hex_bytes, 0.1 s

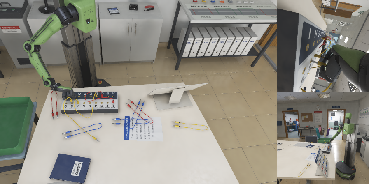R -411 1253 901, 43 38 -82, 90 -7 44, 2, tips 17 35 106, 19 57 108, 7 46 62, -10 44 55. Base. Camera 1358, 6 77 63, 100 -8 0

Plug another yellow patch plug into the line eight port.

800800800800800800FFC800800800800800800800800800800800800800800800
